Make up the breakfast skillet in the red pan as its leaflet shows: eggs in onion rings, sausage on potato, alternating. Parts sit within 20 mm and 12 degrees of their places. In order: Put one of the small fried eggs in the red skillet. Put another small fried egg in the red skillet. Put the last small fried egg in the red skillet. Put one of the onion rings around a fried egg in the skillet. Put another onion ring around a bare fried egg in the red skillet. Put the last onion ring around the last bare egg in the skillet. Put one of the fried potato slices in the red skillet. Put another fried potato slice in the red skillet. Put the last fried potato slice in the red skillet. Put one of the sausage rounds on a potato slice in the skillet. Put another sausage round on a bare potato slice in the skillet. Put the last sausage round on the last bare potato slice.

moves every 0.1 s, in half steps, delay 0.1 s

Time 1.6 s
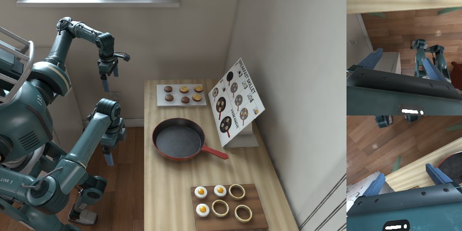C545 R454711403499600500521500598110e423671336 L435705499500600499479499402110e381663550

hold
B503501502
B511505509
B523510518
B534515527
B543520534
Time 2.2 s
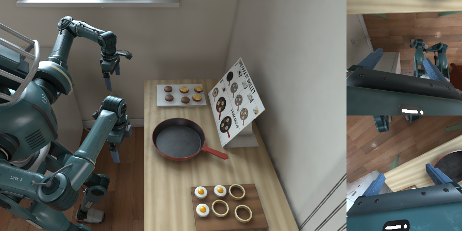C545 R463711409500600500516500599110e436671341 L440705505500600500483500401110e384663553

B551524540
B557526545
B560528548
B561529549
B559528548
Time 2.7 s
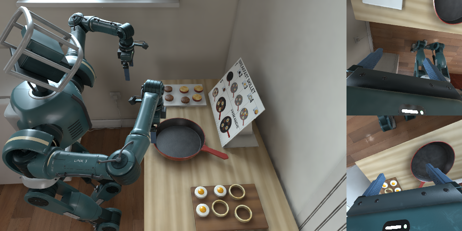C545 R496711436499600500500500600110e479671365 L457705526500600499500499400110e393663565

B556527545
B551524541
B544520535
B535516528
B525511520
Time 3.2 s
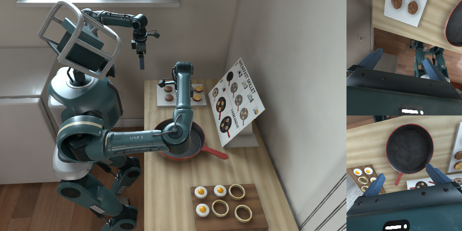C545 R519711464499600499486500599110e513671391 L468705548500600499514499401110e400663577

B514506511
hold
hold
hold
hold
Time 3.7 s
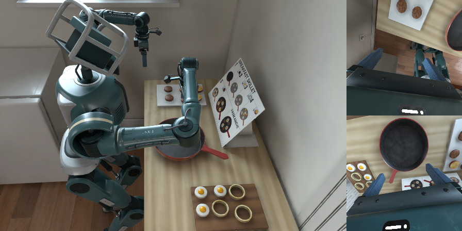C545 R522711467499600500484500599110e517671394 L469705550500600499516499401110e400663578

hold
hold
hold
R504506484500502500462e498492483
R508512465e497486461
R513518445500504500500e496494442
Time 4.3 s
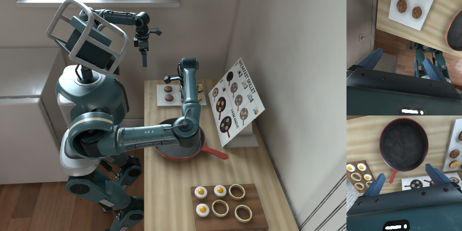C545 R523712466499600500485500599099e517670391 L469705550500600499516499401110e400663578

R516524431500506500500
R520534415500506500500
R524540405500506500500
R525544399500506500500
R525546399499506502500
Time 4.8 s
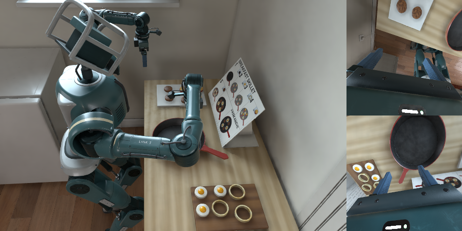C545 R527719448500600500489500599072e515674374 L469705550500600499516499401110e400663578

R524550401499504502500
R523552403500504500500
R524554405500506500500
R523556407500506500500e457520434
R523560410500506500500e455524442
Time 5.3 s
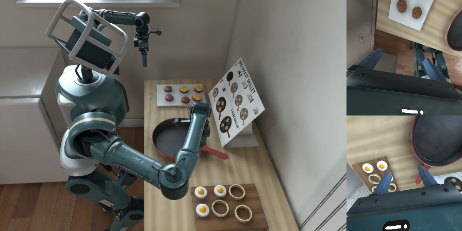C545 R533732421499600500494500600072e506682351 L469705550500600499516499401110e400663578

R522564412498506499500e456530448
R520572415498506499500
R520574424500506500500
R515572442500506500500
R511562460500506500500
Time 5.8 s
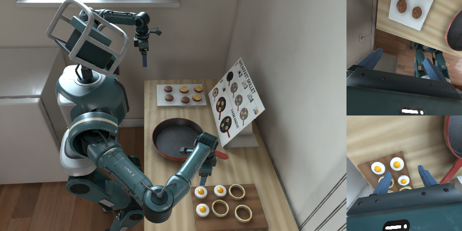C545 R539752397499600500499500600072e493690337 L469705550500600499516499401110e400663578

R506548478
R501532489498504499500
R501516498
hold
hold
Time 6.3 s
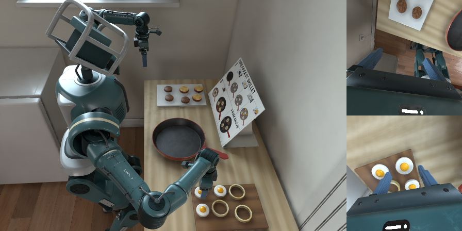C545 R540761393499600499503501600072e493692337 L469705550500600499516499401110e400663578

hold
R496518500501500498500
R493536501501500498488
R493540501
R497530501503500499500
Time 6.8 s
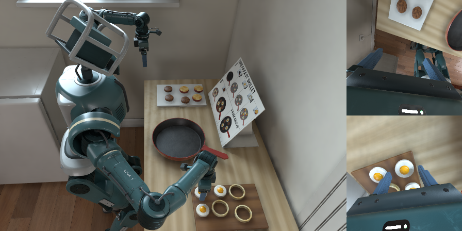C545 R539767393500600500503500600062e492694337 L469705550500600499516499401110e400663578

R500516500
hold
hold
R500500500500500500491
hold
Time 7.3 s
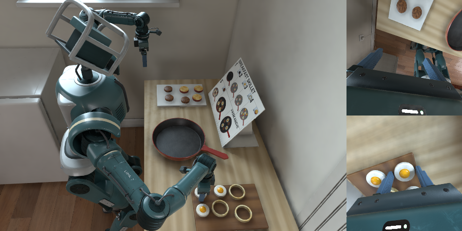C545 R539769393500600501503499600057e492695337 L469705550500600499516499401110e400663578

hold
hold
R500498500
R500486500
R500470500
R500450500
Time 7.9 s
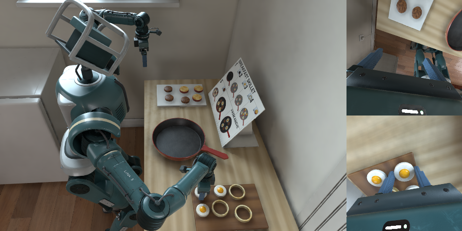C545 R539766393500600501503499600053e492694336 L469705550500600499516499401110e400663578

R499440502
R500444500
R500458500
R500478500
hold
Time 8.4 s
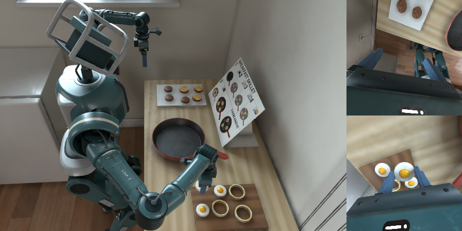C545 R539754393500600501503499600053e491691335 L469705550500600499516499401110e400663578

R500500500
hold
R499500502
R492500514500502500500
R484500528
R473500544500504500500e518498517
R464500560500506500500e524500523
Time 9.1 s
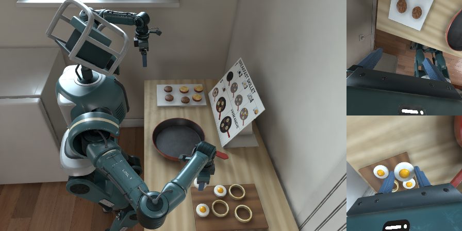C545 R536754397500600501504499600053e492691336 L469705550500600499516499401110e400663578

R455500576500506500500e532502532
R450500584499506502500
R448500588499506502500
R447500590500506500500
R447500590500506500500
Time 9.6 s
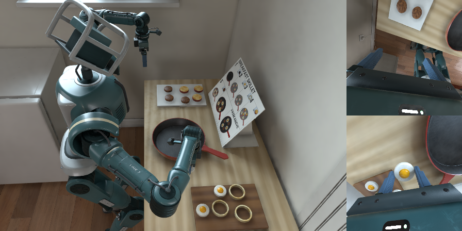C545 R523754420500600500510500599053e503692348 L469705550500600499516499401110e400663578

R447500590
R448500588502504501500
R448502588502506501500
R448502588500506500500
R450506584500506500500
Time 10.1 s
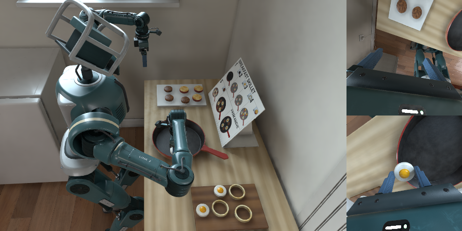C545 R509754444500600500515500599053e513696369 L469705550500600499516500401110e400663578

R457512572500506500500
R465516558502506501500
R477518537502504501500
R488518521500504500500
R495512509
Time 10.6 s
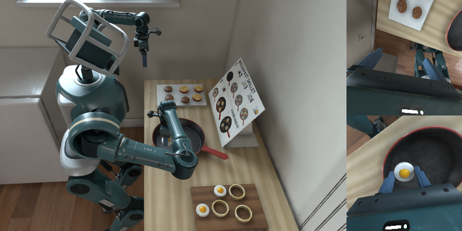C545 R501758457500600500520500598053e516700383 L469705550500600499516499401110e400663578

hold
hold
hold
R501528503
R503556504
R503558504
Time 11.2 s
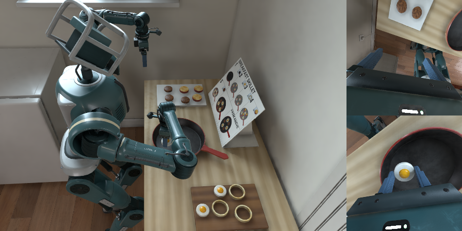C545 R501763458500600500520500598053e516702384 L469705550500600499516499401110e400663578

R502540501
R500526500
R500518500
hold
R500504500500500500511
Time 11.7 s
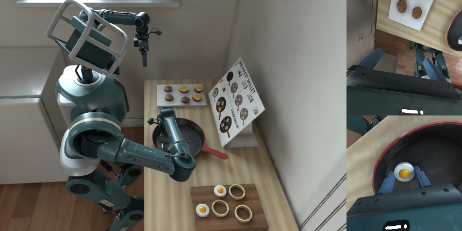C545 R501771458500600500520500598053e515707384 L469705550500600499516499401110e400663578

hold
R500502500
hold
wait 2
R500484500
R501466498
